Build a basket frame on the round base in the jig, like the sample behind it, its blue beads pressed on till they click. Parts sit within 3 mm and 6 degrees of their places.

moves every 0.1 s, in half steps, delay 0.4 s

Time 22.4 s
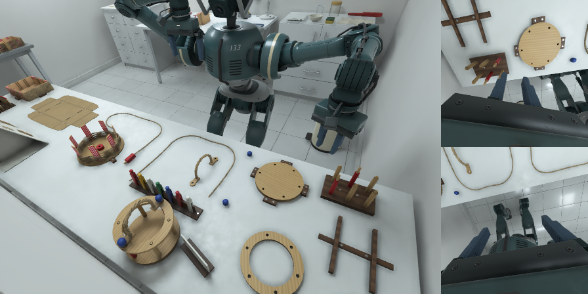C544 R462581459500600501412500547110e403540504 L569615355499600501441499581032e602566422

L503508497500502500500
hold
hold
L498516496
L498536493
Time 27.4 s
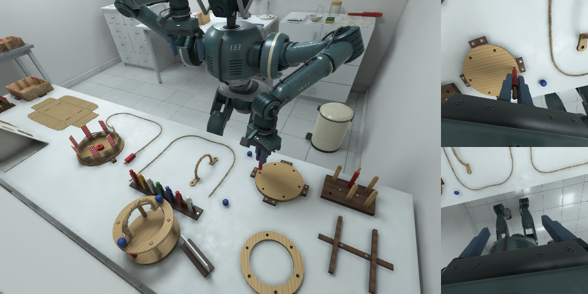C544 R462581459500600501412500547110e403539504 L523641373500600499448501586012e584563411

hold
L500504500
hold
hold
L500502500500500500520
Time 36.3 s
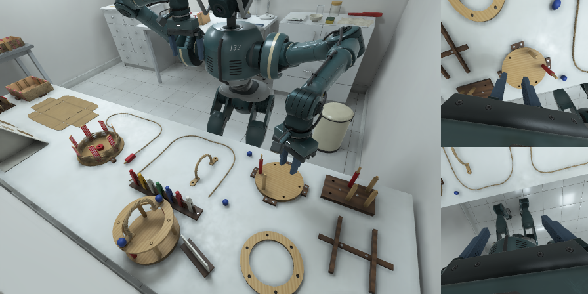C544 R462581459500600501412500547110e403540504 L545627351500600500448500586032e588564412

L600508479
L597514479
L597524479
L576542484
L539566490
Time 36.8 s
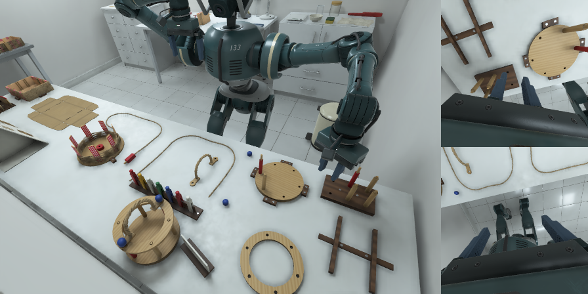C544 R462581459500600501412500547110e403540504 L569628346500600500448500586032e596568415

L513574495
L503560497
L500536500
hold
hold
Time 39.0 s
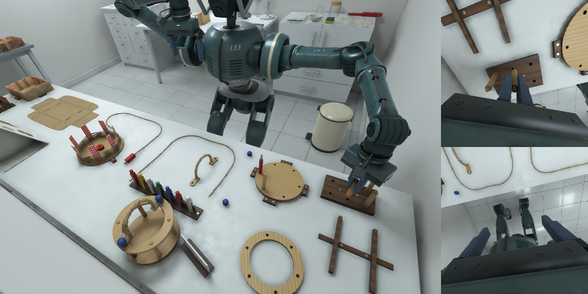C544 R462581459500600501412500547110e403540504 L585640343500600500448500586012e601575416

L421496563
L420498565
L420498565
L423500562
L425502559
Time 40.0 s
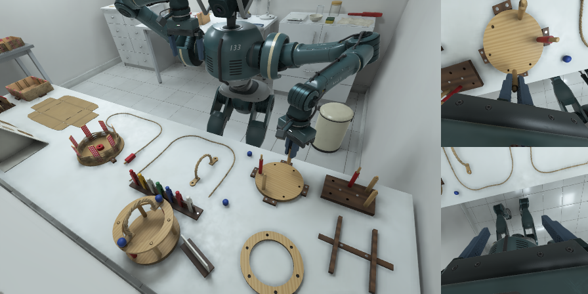C544 R462581459500600501412500547110e403540504 L546636376500600499448501586012e604570421

hold
hold
L500510500
L497522500
L497526500
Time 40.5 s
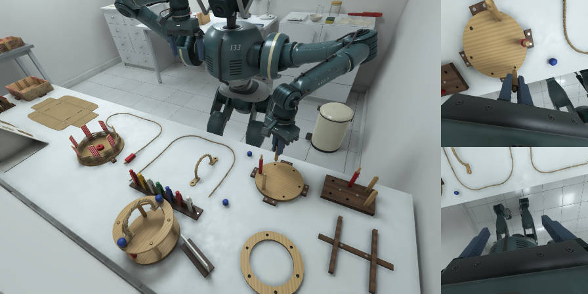C544 R462581459500600501412500547110e403540504 L539639382500600500448500586012e602568420

L500522500
L500520500e501512496
L500516500
L500510500
L500504500
hold
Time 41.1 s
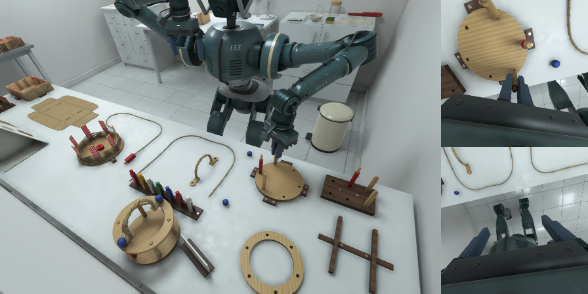C544 R462581459500600501412500547110e403540504 L538644382500600500448500586012e601570418

hold
hold
L500500500500500500520
hold
hold
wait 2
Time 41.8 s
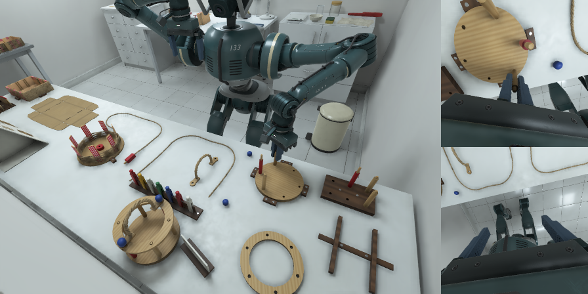C544 R462581459500600501412500547110e403540504 L538646382500600500448500586012e601570418

hold
L500498500
L500480500
L501458499
L510432493
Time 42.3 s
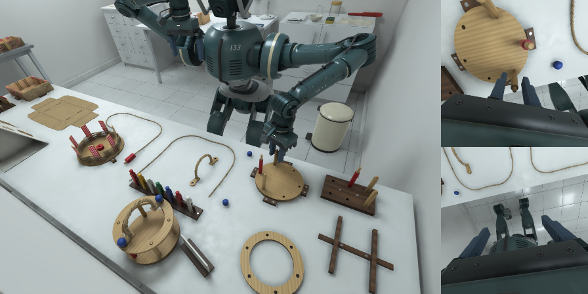C544 R462581459500600501412500547110e403540504 L538646382500600500448500586032e601570418

L524420484
L548438463
L572468444
L586492435
L589498432
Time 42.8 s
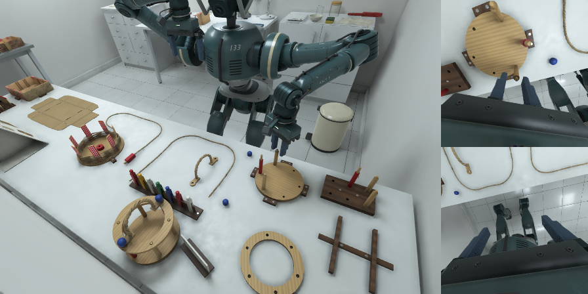C544 R462581459500600501412500547110e403540504 L540635381500600500448500586032e602569420

L589502432
L590504431
L589504432
L590502431
L589502432
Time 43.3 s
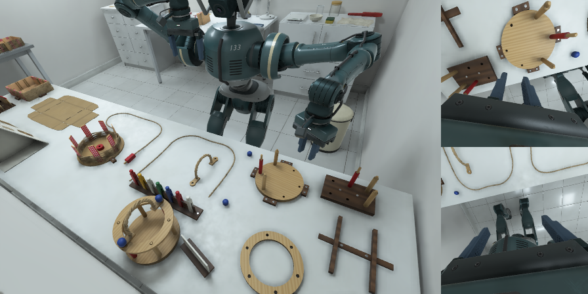C544 R462581459500600501412500547110e403540504 L559629365499600500448500586032e607571423

L587504434
L586508432
L580518435
L555548453
L530574474
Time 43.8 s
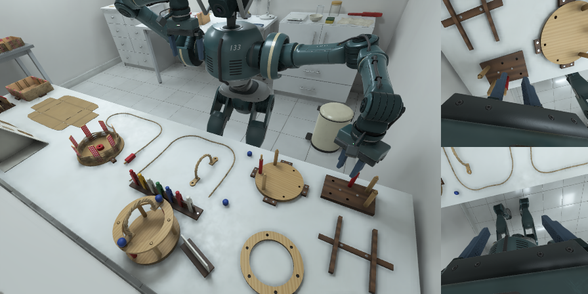C544 R462581459500600501412500547110e403540504 L583629347499600501448499586032e604572420

L512572487
L503554494
L499528499
L500510500
hold
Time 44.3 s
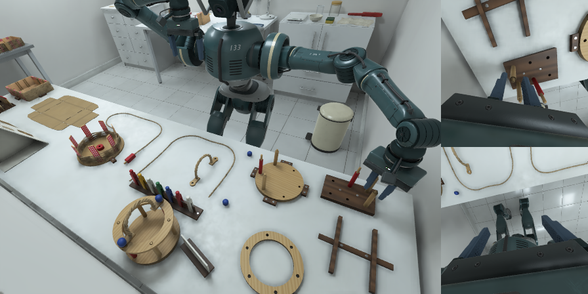C544 R462581459500600501412500547110e403540504 L598641336500600501448499586032e594578411

hold
hold
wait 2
L499500501
hold
L500500500
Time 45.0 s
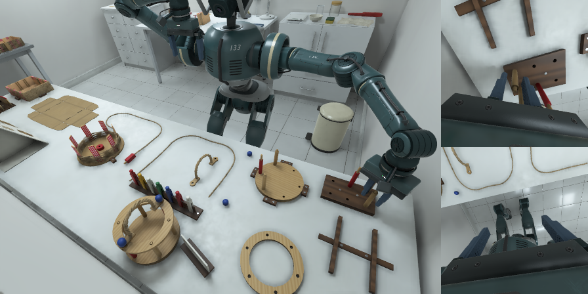C544 R462581459500600501412500547110e403540504 L598646335500600500448500586032e593581410

hold
hold
L500500500500500500468
hold
hold
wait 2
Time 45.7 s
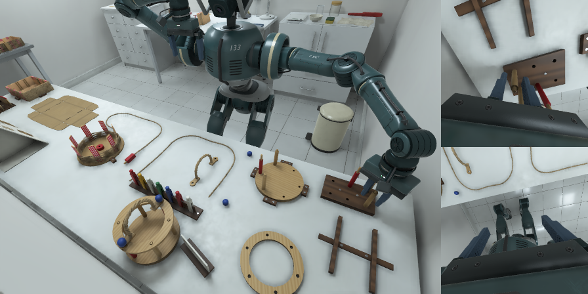C544 R462581459500600501412500547110e403540504 L598646335500600500448500586032e593581410

hold
L499488501
L496468502
L476456505
L439458512
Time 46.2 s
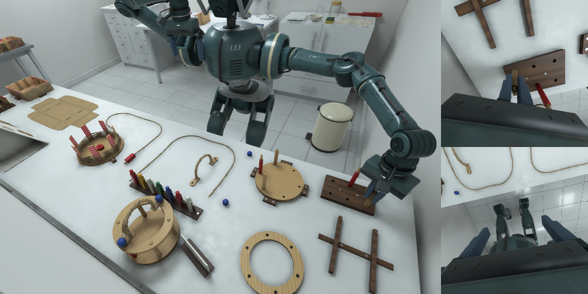C544 R462581459500600501412500547110e403540504 L598646335500600500448500586012e593581410

L410468517e502462513
L396482520e495466509
L390492520
L390498520
L390498520
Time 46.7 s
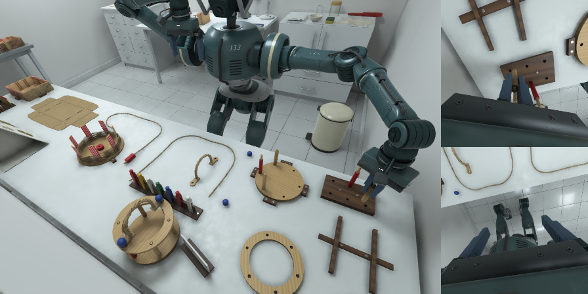C544 R462581459500600501412500547110e403540504 L592638337500600500448500586012e595576412

L389498522
L390498520
L393502520
L414510515
L447520510
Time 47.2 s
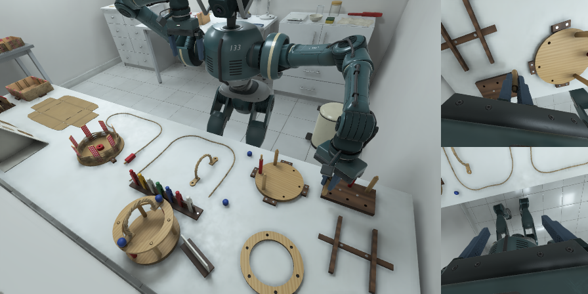C544 R462581459500600501412500547110e403540504 L564636342501600500448500586012e590569411

L470520505
hold
hold
hold
hold
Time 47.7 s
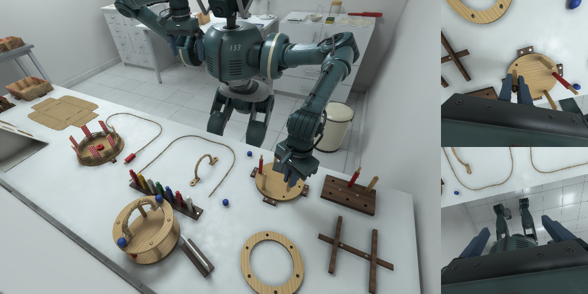C544 R462581459500600501412500547110e403540504 L540638347500600500448500586012e580566408

hold
hold
L503500500
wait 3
L499512499
L500524497
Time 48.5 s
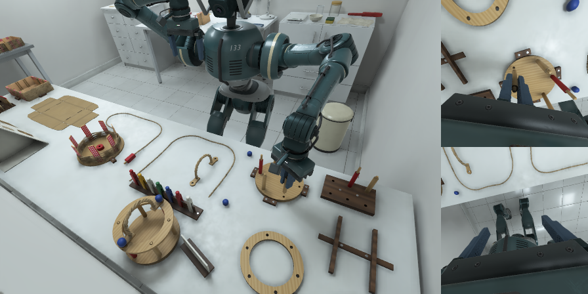C544 R462581459500600501412500547110e403540504 L539639347500600500448500586012e580566407

L500528497
L500522500
L500520500
L500516500
L500510500
hold
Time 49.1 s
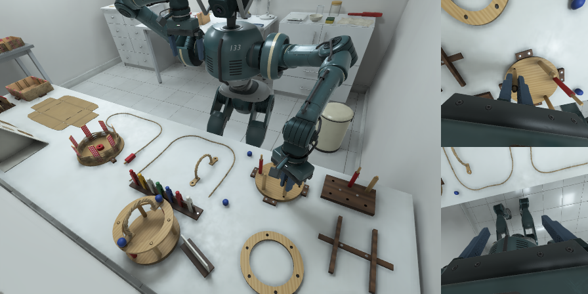C544 R462581459500600501412500547110e403540504 L539643346500600500448500586012e579568407

L500502500
hold
L500502500500500500520
hold
hold
hold
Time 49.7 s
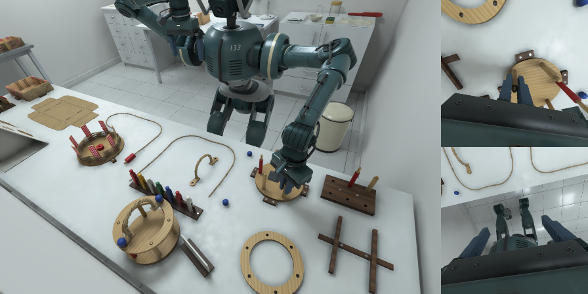C544 R462581459500600501412500547110e403540504 L539646346500600500448500586012e579569406

L500496500
L500480500
L500460500
L507436501
L521422501
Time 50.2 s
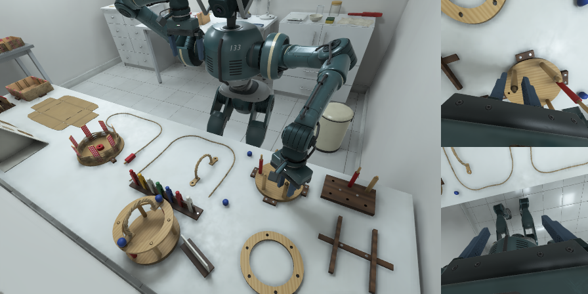C544 R462581459500600501412500547110e403540504 L539646347500600500448500586032e579569406

L551434501
L582458500
L600482501
L606492501
L605496503
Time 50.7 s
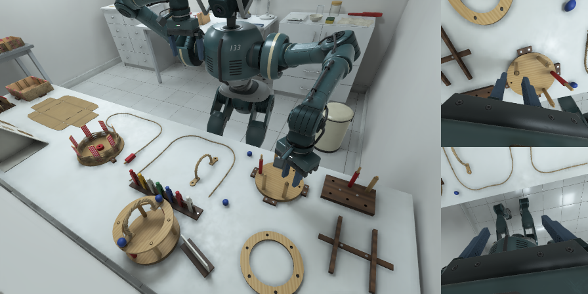C544 R462581459500600501412500547110e403540504 L542632347500600499448500586032e581565409

L605496503
L608496503
L605498503
L605500503
L603502501
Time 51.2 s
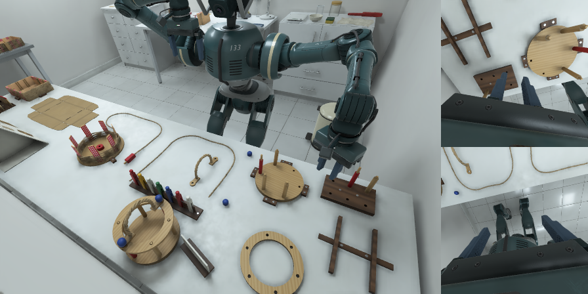C544 R462581459500600501412500547110e403540504 L568628347500600500448500586032e596566416

L598518501
L585538500
L554566498
L520582499
L503572500
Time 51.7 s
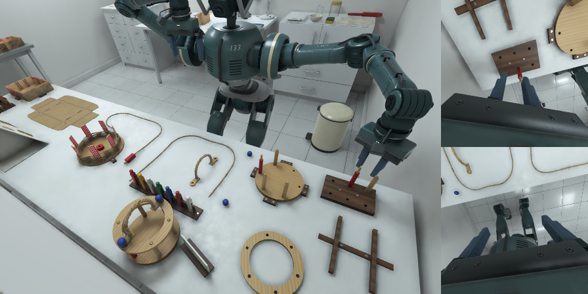C544 R462581459500600501412500547110e403540504 L596627347500600500448500586032e606572422

L500550500
L499524499
hold
hold
hold
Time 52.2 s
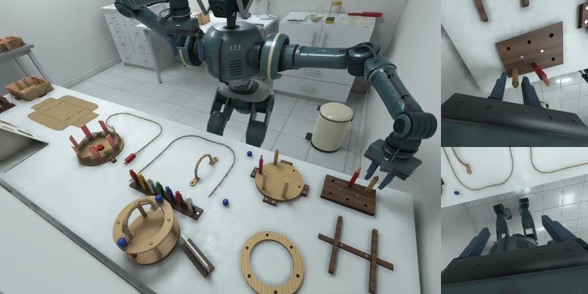C544 R462581459500600501412500547110e403540504 L605645347500600500448500586032e608579422

hold
hold
L499500501500502500490
L497500503500502500468
L500500503500500500500
hold
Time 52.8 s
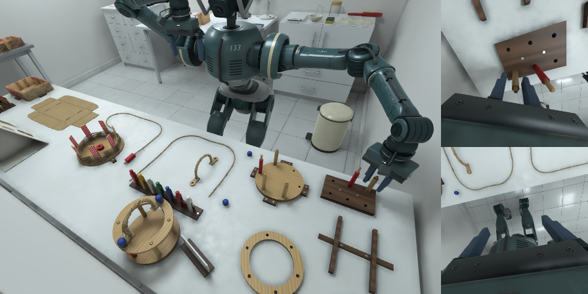C544 R462581459500600501412500547110e403540504 L605646347500600500448500586032e608579422

hold
L500498500
L500480500
L499458501
L496430502
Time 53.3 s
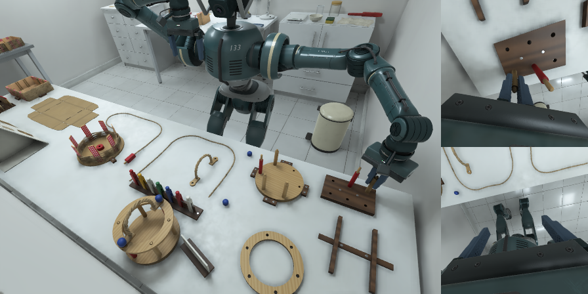C544 R462581459500600501412500547110e403540504 L605646348500600500449500586012e609580422

L490408505
L480398509
L468402516
L446422528
L425448539
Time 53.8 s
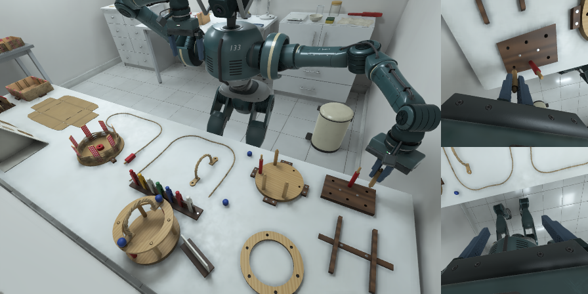C544 R462581459500600501412500547110e403540504 L605635348500600499449500586012e609577423

L412488544
L408518545
L409542544
L412552544
L413556542501500501500
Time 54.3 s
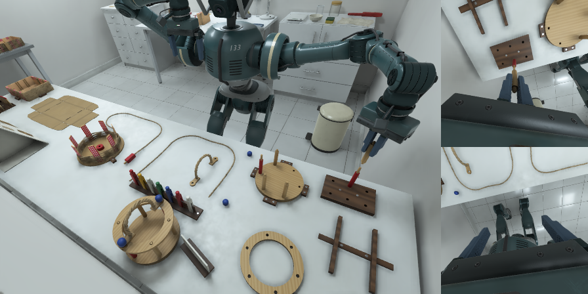C544 R462581459500600501412500547110e403540504 L591615355501600499449501586012e610571427

L413558542
L419556539
L426556535
L447550524
L471540514
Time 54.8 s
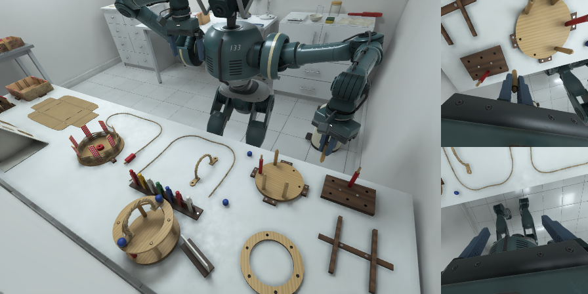C544 R462581459500600501412500547110e403540504 L566628367501600499449501586012e611572427

L489522506
L497508503
hold
hold
L499510499
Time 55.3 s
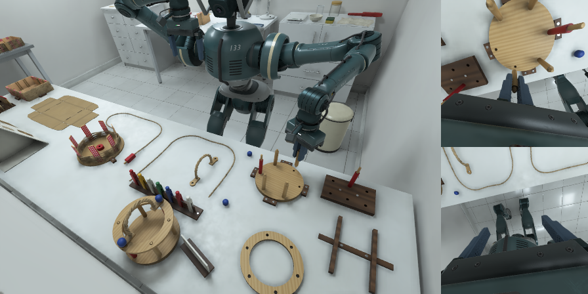C544 R462581459500600501412500547110e403540504 L554639373500600500449500586012e608571424

L497520497
L499524499
L499522499
L500520500
L500518500
L500512500
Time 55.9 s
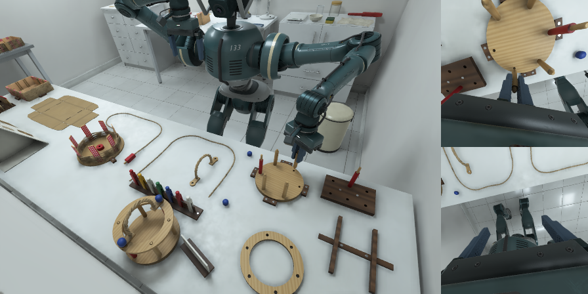C544 R462581459500600501412500547110e403540504 L553641373500600500449500586012e607571424

hold
hold
hold
L500502500500500500520
hold
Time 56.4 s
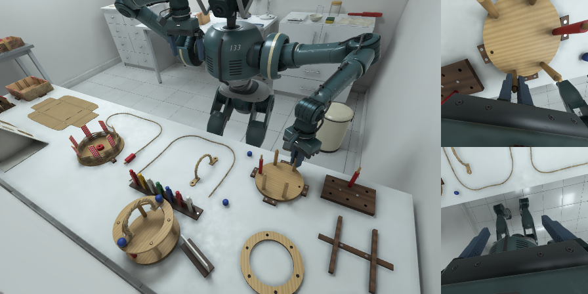C544 R462581459500600501412500547110e403540504 L553646373500600500449500586012e607572423

hold
hold
hold
hold
L500496500
L500478500
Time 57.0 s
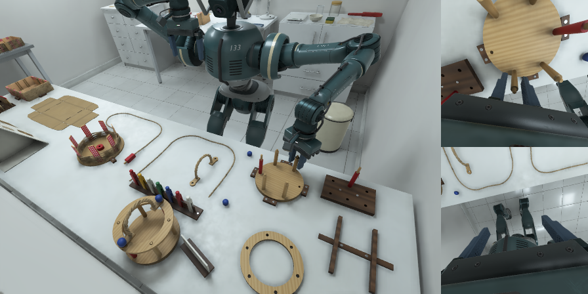C544 R462581459500600501412500547110e403540504 L553647373500600500449500586032e607572423

L501454499
L506428497
L514412494
L543420480
L575444467
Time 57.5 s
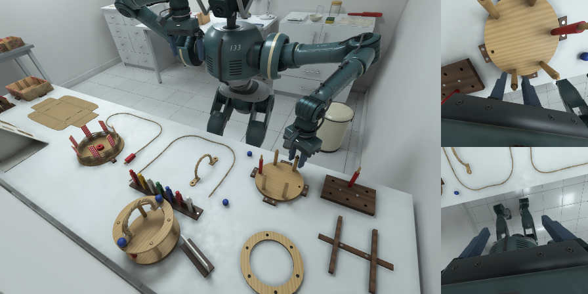C544 R462581459500600501412500547110e403540504 L553643373500600500449500586032e607572423

L595468458
L601484455
L602496453e510522501
L600506452
L594528456
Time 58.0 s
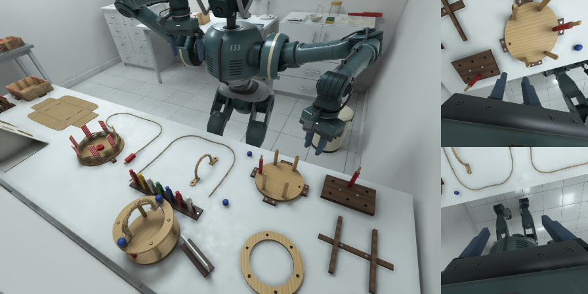C544 R462581459500600501412500547110e403540504 L565625368500600500449500586032e610570427

L580550462
L550578476
L518592490
L501580499
L499558501
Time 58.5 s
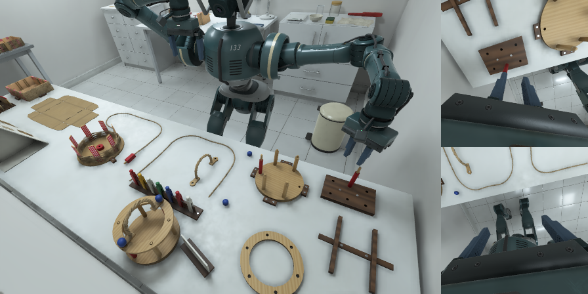C544 R462581459500600501412500547110e403540504 L590627356500600500449500586032e612575428

L500530500
hold
hold
hold
hold
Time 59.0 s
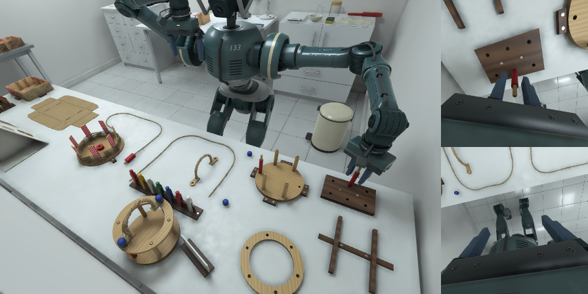C544 R462581459500600501412500547110e403540504 L594646354500600500449500586032e612580426

L500500500500498500468
hold
hold
hold
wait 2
L500496500
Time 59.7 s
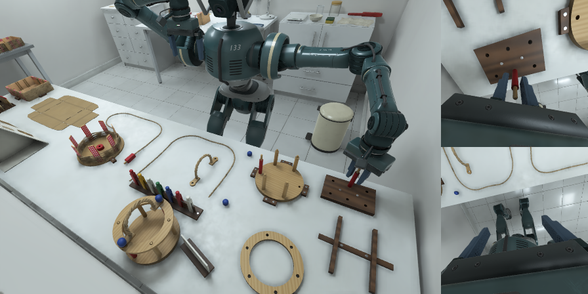C544 R462581459500600501412500547110e403540504 L595646354500600500448500585021e612580426

L499482501
L493466502
L469458501
L439458500
L415470502
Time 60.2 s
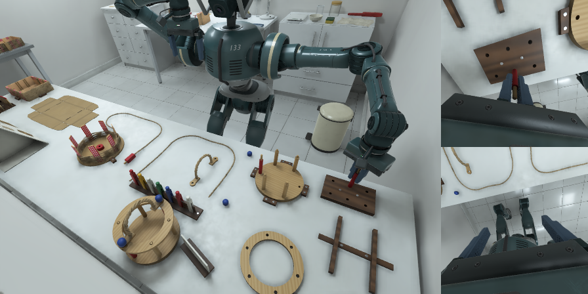C544 R462581459500600501412500547110e403540504 L595646354500600500448500585012e612580426

L405484504
L402494504
L400498504
L405502504
L415504502
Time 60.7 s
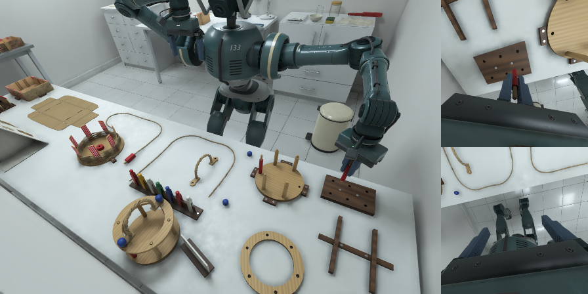C544 R462581459500600501412500547110e403540504 L583637354501600500448500585012e609574424

L442514503
L468520502
L489516500
hold
hold
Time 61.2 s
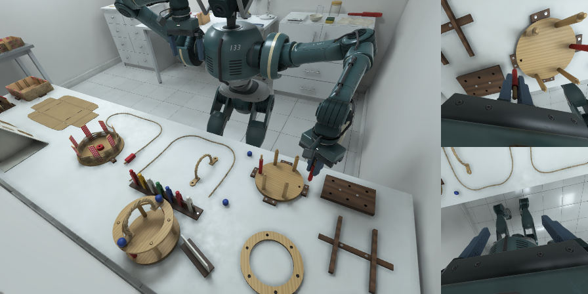C544 R462581459500600501412500547110e403540504 L558636355501600500448500585012e598567417

hold
L501510501
L501522501
L501528501
L500524500
L500520500
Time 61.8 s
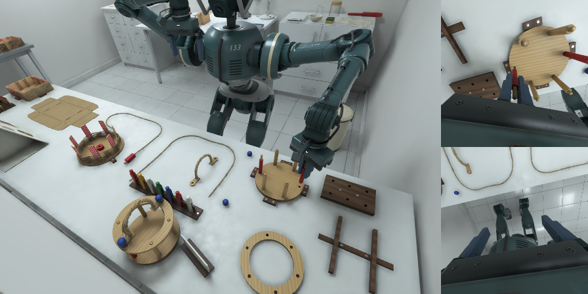C544 R462581459500600501412500547110e403540504 L554639356500600500448500585012e596567416

L500516500
L500510500
L500504500
hold
hold
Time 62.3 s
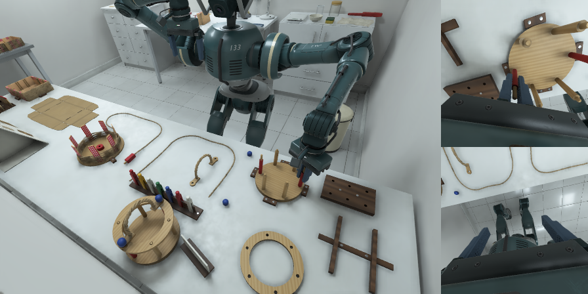C544 R462581459500600501412500547110e403540504 L554646356500600500448500585012e595569415

L500500500500500500520
hold
hold
hold
hold
hold
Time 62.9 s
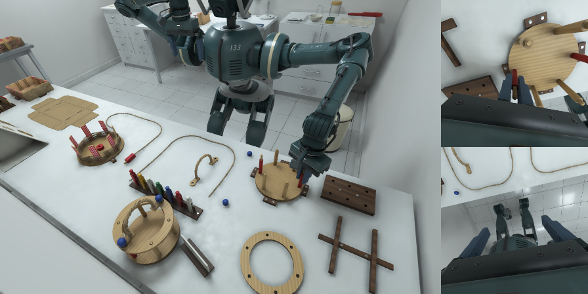C544 R462581459500600501412500547110e403540504 L554646356500600500448500585017e595569415

L500492500
L500476500
L500454500
L501432499
L513424498
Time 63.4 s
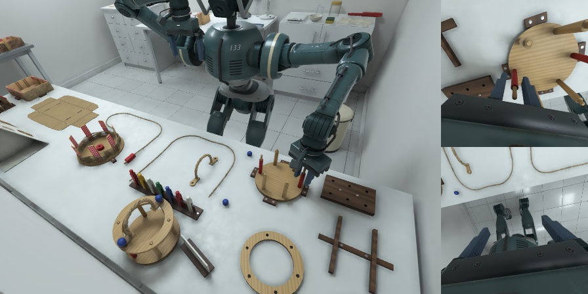C544 R462581459500600501412500547110e403540504 L554646356500600500448500585032e595569415

L530430498
L541452497501502501500
L541476497
L530494498
hold
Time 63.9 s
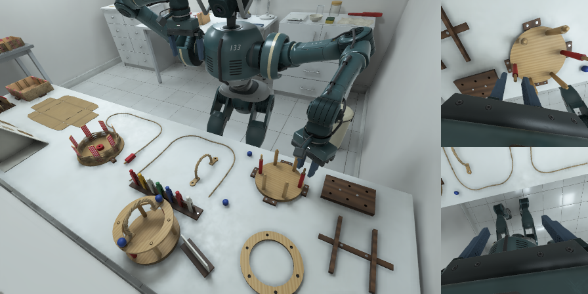C544 R462581459500600501412500547110e403540504 L555633356500600500448500585032e597565417

L503500500
hold
hold
L500500500
B500500499
